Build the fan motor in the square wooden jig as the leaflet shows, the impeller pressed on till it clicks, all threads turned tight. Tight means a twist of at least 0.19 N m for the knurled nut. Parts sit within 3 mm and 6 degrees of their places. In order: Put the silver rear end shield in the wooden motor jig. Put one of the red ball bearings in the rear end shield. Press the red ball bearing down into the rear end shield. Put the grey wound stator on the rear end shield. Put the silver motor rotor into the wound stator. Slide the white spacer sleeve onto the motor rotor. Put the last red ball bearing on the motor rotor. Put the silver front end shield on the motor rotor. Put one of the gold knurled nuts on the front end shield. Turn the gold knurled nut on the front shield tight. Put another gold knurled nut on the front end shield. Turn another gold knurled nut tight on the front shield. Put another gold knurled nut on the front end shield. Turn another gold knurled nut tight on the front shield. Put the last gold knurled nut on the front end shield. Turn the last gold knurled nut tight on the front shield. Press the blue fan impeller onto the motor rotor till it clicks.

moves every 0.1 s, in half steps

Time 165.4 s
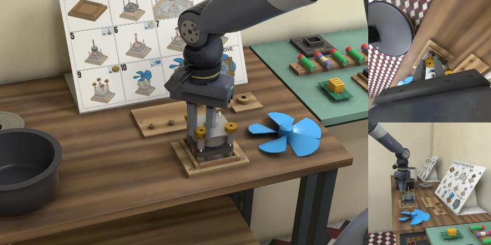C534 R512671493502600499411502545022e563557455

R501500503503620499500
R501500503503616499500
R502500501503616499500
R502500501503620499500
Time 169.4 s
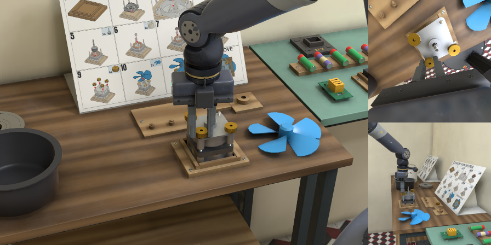C534 R513671494502600499600498498022e563557455

R501500498503618499500
R500500500503616499500
R500500500502618501500
R500500500502618501500
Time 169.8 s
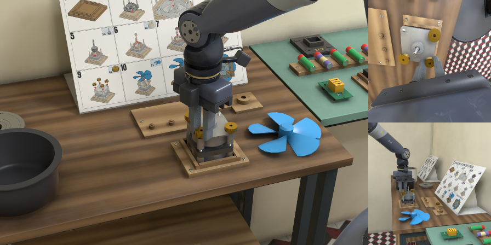C534 R513671493502600499561498421022e563557455

R498500499502618501500
R498500499502618501500
R498500499502616501500
R498500499502616501500
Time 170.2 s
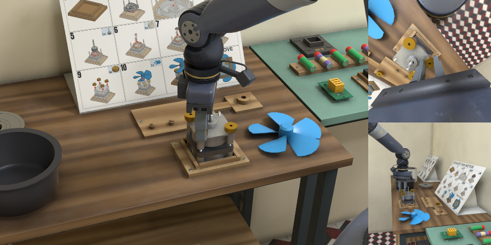C534 R513671493502600499476499403022e563557455

R499500502503616499500
R499500502503616499500
R499500502504616500500
R499500502504616500500
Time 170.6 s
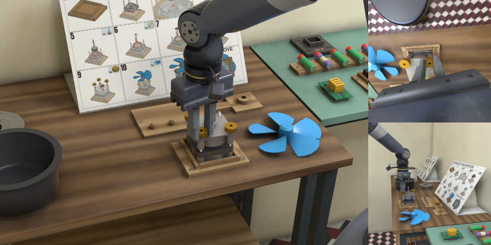C534 R513671493502600499410501457022e562557455

R499500502504618500500
R499498502503618499500
R499498502503616499500
R501500503503616499500
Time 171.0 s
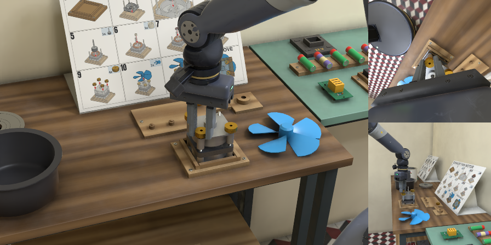C534 R513671493502600499410502544022e562557455

R501498503503618499500
R501498503503618499500
R502498501503616499500
R502498501504616500500
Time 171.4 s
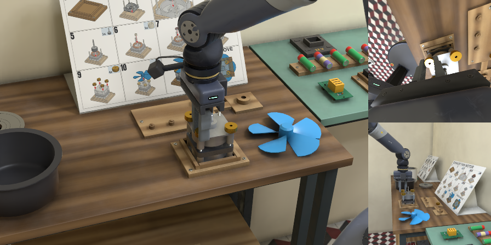C534 R512671493502600499477502597022e562557455

R502498501503618499500
R502498501503602499510
R502498501503520499508
R503500499500430500500
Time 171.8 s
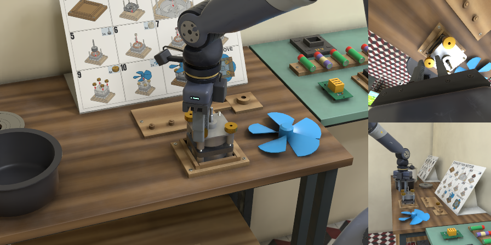C534 R512671493502600500515500599030e562557455

R503500499498390499500
R502500501498382499500
R500498500497384501500
R500498500497384501500
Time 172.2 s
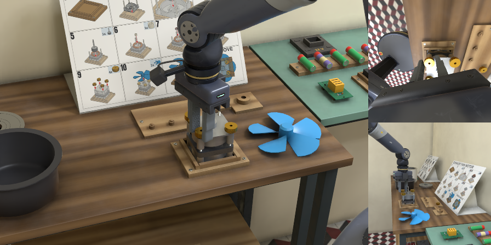C534 R512671493502600499433502574030e562557455

R502498501500384500500
R503500499500382500500
R503500499497380501500
R500500500497382501500
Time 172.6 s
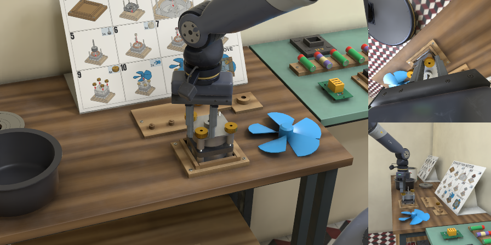C534 R513671493502600499400502494030e563557455

R500498500498386499500
R503498499498384499500
R503500499498382499500
R502500501498384499500
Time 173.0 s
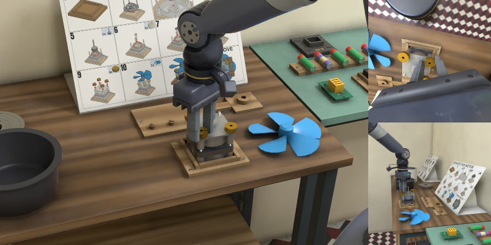C534 R513671493502600499442501419030e562557455

R500498500498382499500
R502498501497382501500
R503500499499384502500
R503500499499384502500
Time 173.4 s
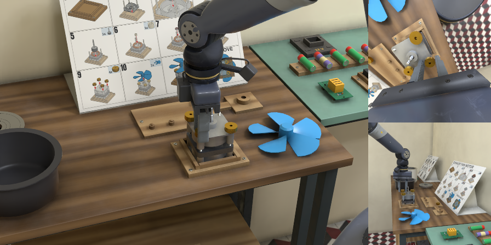C534 R513671493502600500527499404030e562557455

R500498500498384499500
R500498500498384499500
R503500499498382499500
R503498499499384502500
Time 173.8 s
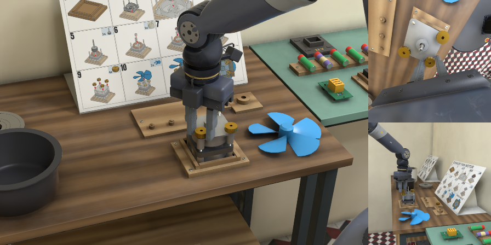C534 R513671493502600499592498460030e562557455

R502498501499382502500
R502498501498384499500
R500500500498382499500
R500500500497392501500
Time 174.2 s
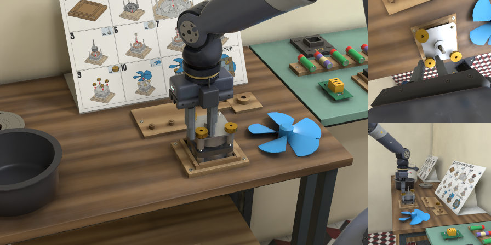C534 R512671493502600499589498546030e562557455

R503500499500434500500
R503498499500476500500
hold
hold
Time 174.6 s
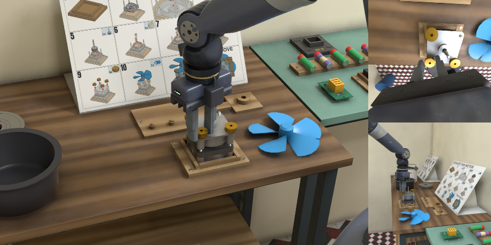C534 R513671493502600499578499563030e562557455

R502500501502550501470
R502500501502600501500
R502500501502616501500
R500498500502618501500
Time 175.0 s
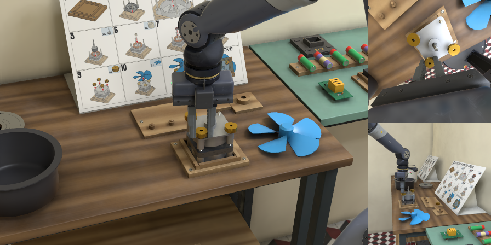C534 R513671493502600499600498498022e562557455

R500498500502616501500
R500498500503620499500
R500498500503620499500
R500498500502616501500
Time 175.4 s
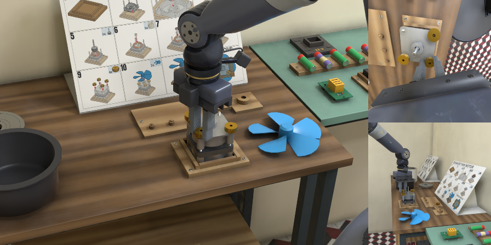C534 R513671493502600500560498420022e562557455

R500498500502616501500
R500498500502616501500
R500498500502616501500
R500498500502616501500
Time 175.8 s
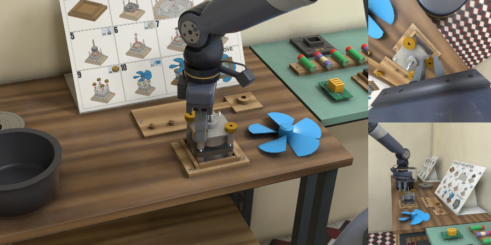C534 R513671493502600499476499403022e562557455

R500498500503618499500
R499498502504616500500
R499498502504618500500
R499498502504618500500
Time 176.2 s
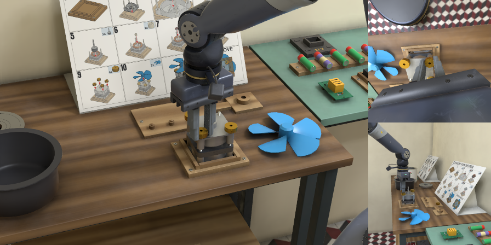C534 R513671493502600499410501457022e562557455

R499498502503620499500
R499498502503618499500
R499498502503618499500
R502498501504616500500
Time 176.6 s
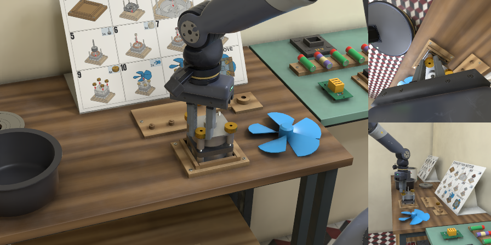C534 R513671493502600499410502544022e562557455

R502498501504616500500
R502498501503616499500
R502498501502616501500
R502498501503618499500
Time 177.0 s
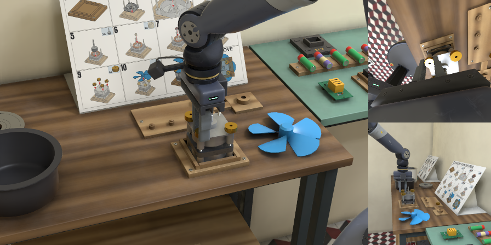C534 R513671493502600499477501597022e562557455

R502498501503618499500
R502498501503602499510
R502498501502518501508
R500500500500430500500
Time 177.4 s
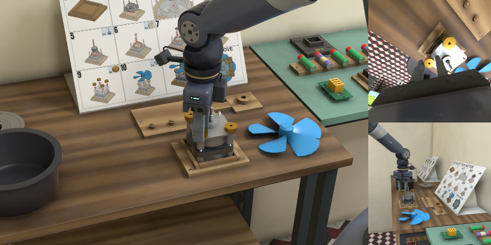C534 R513671493502600499515500599030e562557455

R501500498500390500500
R503500499500382500500
R503498499498382499500
R502498501498382499500
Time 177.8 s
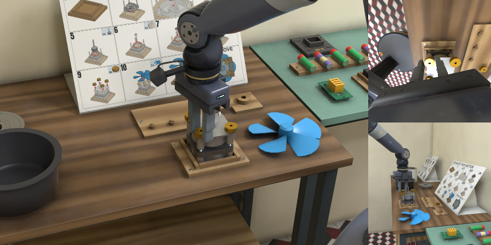C534 R512671493502600500433502574030e562557455

R502500501497382501500
R502500501497384501500
R500498500498382499500
R501498498498382499500
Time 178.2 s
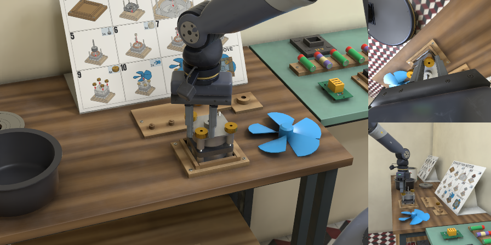C534 R512671493502600500400502494030e562557455

R503500499498384499500
R502500501497384501500
R502498501497384501500
R502498501500384500500
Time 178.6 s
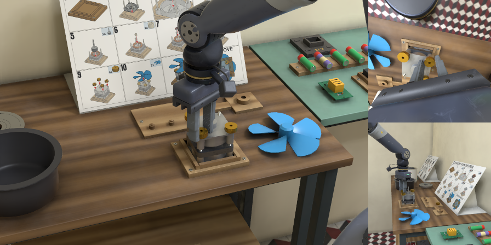C534 R513671494502600499442501419030e562557455

R501498498500382500500
R501500498498382499500
R502500501498382499500
R502498501497384501500
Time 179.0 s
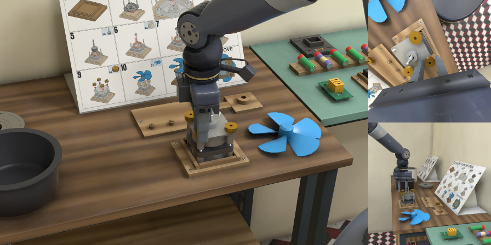C534 R512671493502600500527499404030e562557455

R502498501497382501500
R503500499498384499500
R501500498500384500500
R500498500499384502500
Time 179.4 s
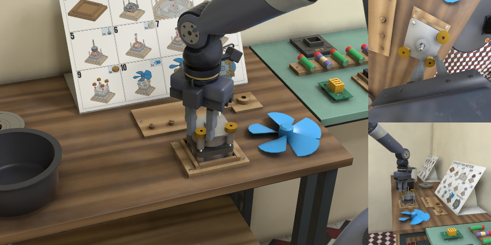C534 R512671493502600500591498459030e562557455

R502498501498384499500
R502498501498382499500
R501500498497382501500
R503500499499392502500
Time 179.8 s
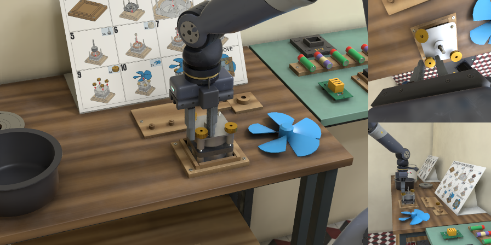C534 R512671493502600499589499546030e562557455

R502500501500432500500
R502498501500476500500
hold
hold
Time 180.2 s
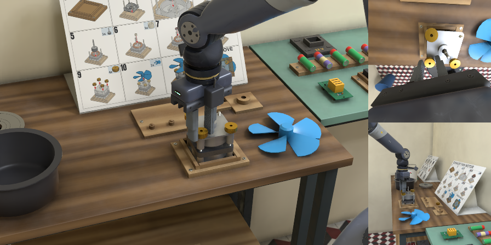C534 R513671493502600500578499563030e562557455

R500498500500548500470
R500498500502592501500
R503500499502606501500
R501500498502608501500
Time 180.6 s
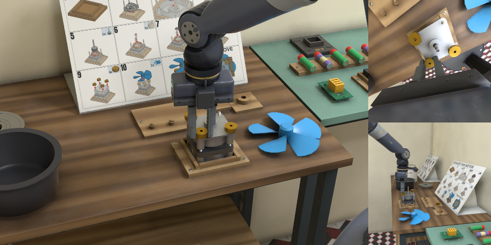C534 R513671494502600500600498502022e562557455

R501500498500608500500
R501500498500606500500
R501500498503610499500
R500500500503608499500
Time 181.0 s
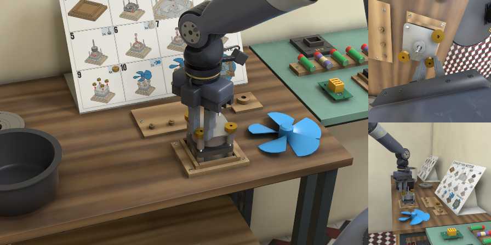C534 R513671493502600500570498429022e562557455

R498500499502608501500
R498500499502608501500
R498500499502608501500
R498500499502608501500
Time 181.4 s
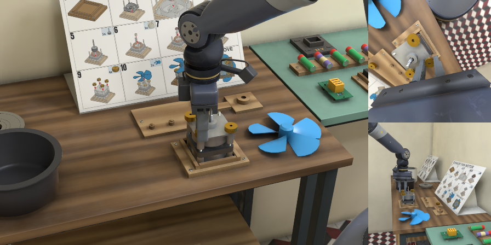C534 R513671493502600499495499400022e562557455

R497500501502608501500
R497500501502606501500
R499500502504608500500
R499500502504610500500
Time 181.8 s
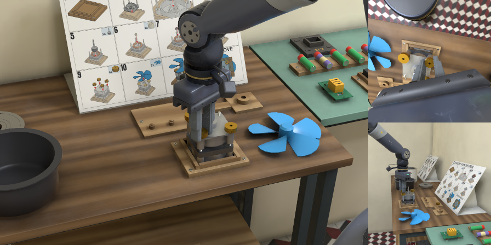C534 R513671493502600499424501435022e562557455

R499500502504610500500
R499500502503604499500
R499500502502592501500
R499500502502580501500
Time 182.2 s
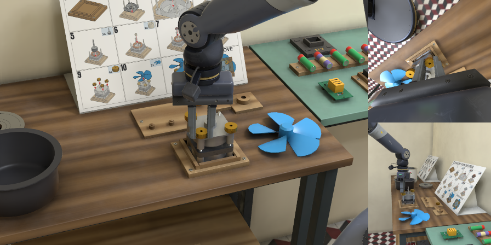C534 R513671493502600499400502503022e562557455

R501500503503574499500
R501500503503572499500
R502500501500496500500
hold
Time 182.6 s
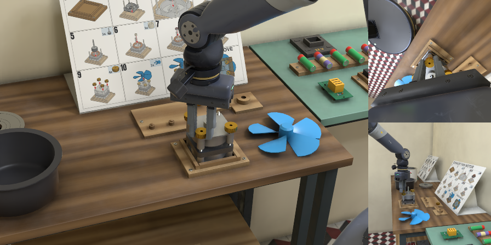C534 R513671493502600499403502523022e562557455

hold
R500500500500498500500
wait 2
R500500500500516500500
R500500500500540500500
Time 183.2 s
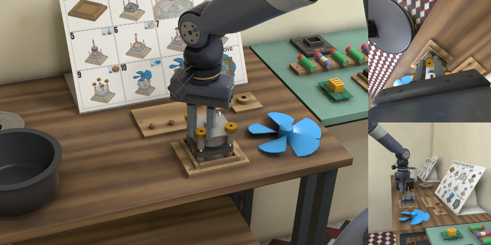C534 R513671493502600499405502530022e562557455

R502500501500540500500
hold
hold
R503500499500504500510
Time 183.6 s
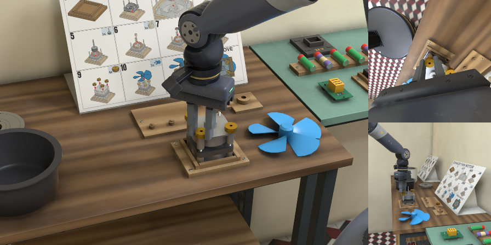C534 R513671493502600499409502542022e562557455

R501500498500504500509
hold
R502498501
hold
hold
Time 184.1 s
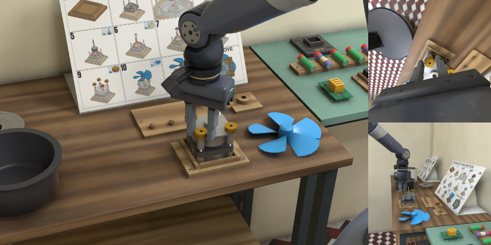C534 R513671493502600499410502543031e562557455

R502466501500496500500
R501434507500486500500
R502426536500464500500
R502438569500444500500
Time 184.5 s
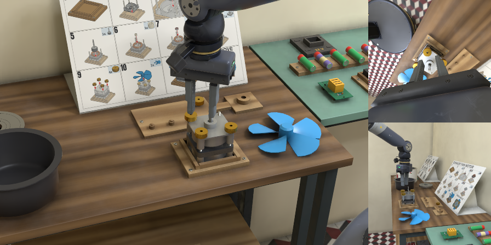C534 R512658499502600499403502525031e566555453

R501472597499426502500
R501510607499416502509
R502536610500408500500
R501546607502404501500
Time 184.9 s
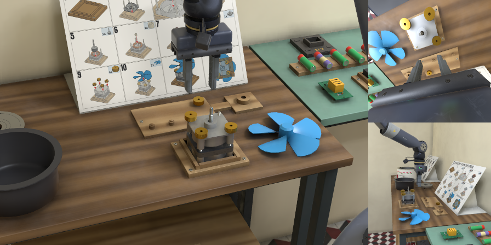C534 R512661522501600499408501461040e563561465

R501556606502400501500
R502562599502404501500
R500566590502414501500
R501566581502424501500
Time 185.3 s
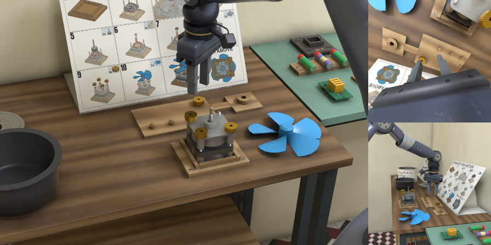C534 R512675543501600499453499412040e557575481

R502558560502446501500
R501546538502466501500
R500526515502482501500
hold
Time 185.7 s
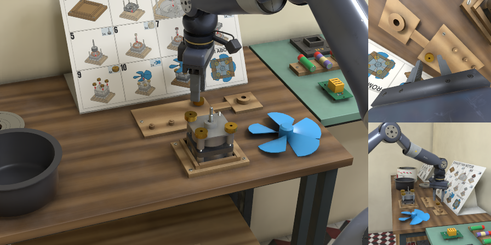C534 R512683550500600499475499403040e555585489

R501500498502500501500
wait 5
R501498498
hold
hold
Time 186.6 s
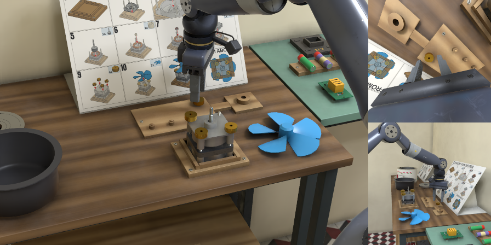C534 R512683550500600500475500403040e555585489

R503510497500502500494
R506520496
R505522498
R503516499
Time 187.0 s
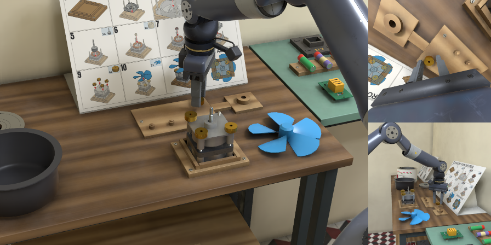C534 R512687550500600500474500403034e554586490

R501508498501500503500
hold
R503498499500500500500
R503500499500500500466
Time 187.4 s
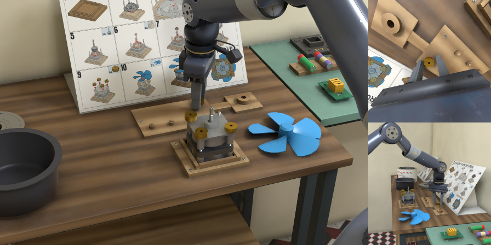C534 R512688550500600500474500403034e554586490

R501498498
hold
hold
hold
hold
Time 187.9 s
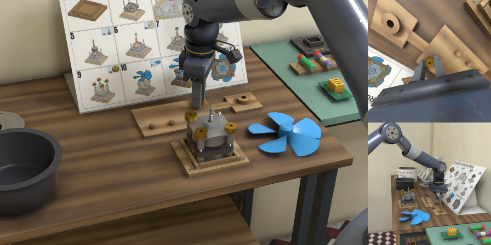C534 R512688550499600500474500404023e555586490

R505472485500474500500
R509446469501444498500
R512440457501422498500
R513448451499408497500
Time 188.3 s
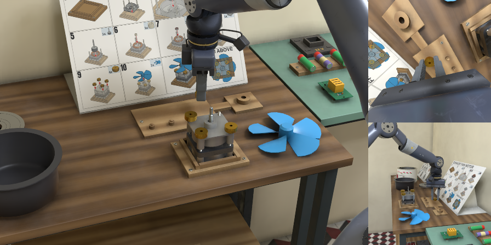C534 R514679544500600500511500401023e557578484

R514456449499404497500
R514460449500402500500
R514462449500402500500
R514464447499400497500
